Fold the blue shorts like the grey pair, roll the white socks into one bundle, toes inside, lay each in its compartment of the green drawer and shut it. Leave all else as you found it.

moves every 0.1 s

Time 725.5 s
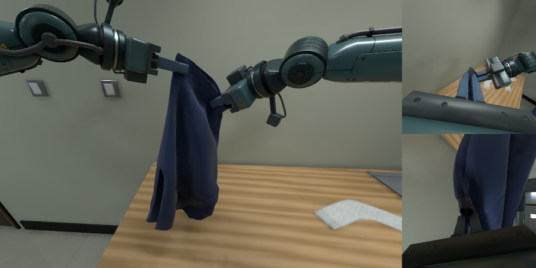C526 R508528351440547565444533424006e599502269 L489508341580524555556506417006e383518275 E503526

R515493496498497493500 L512499500503506501500
R516493495498497492500 L512498500503507501500
R517492495497497492500 L512498500503507501500
R517492496497497492500 L513499500503507501500
R517491496497497491500 L514499499503508501500
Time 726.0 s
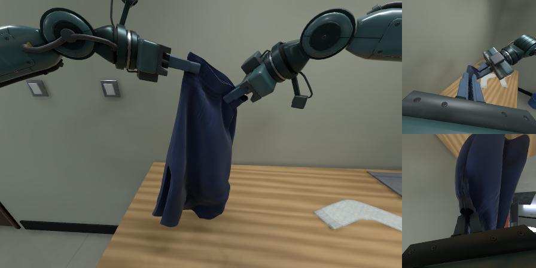C526 R516525349444557560452537420006e602505267 L495508341585523547546511412006e387520280 E503526

R518491495497497491500 L514499500503508501500
R518491495497497491500 L514499500503507501500
R519491495497497491500 L514498500503507501500
R519491495497497491500 L514498499504508501500
R519491496497497491500 L513499500504508501500
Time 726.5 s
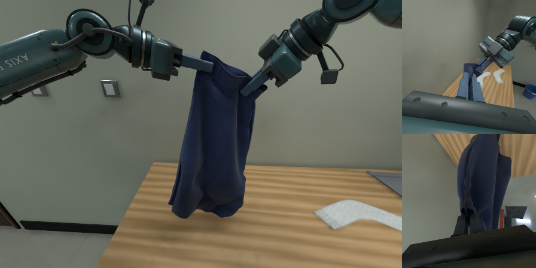C526 R526521346451569553463539416006e603503266 L502507341591522536533518407006e392523287 E503526

R519491496497497492500 L513499500503508501500
R519491496497497492500 L513499500503507501500
R519491496497497491500 L513499499503507501500
R518491495497497491500 L513499499503508501500
R518491495498497492500 L512499500503508501500
